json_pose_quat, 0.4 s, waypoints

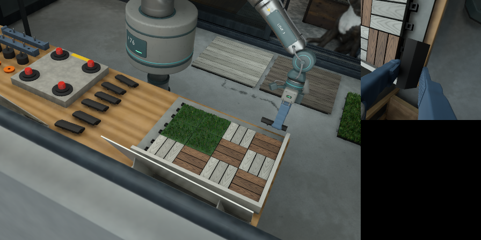R 79 755 49, 32 10 -94, -90 -29 -33, 42. Base. Camera 1064 1111 919, -55 -48 -68, -71 70 8
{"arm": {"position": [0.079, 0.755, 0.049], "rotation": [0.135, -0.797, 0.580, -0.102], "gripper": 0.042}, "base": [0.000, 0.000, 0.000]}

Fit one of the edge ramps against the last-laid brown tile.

{"arm": {"position": [0.082, 0.755, 0.048], "rotation": [0.136, -0.797, 0.580, -0.101], "gripper": 0.032}}
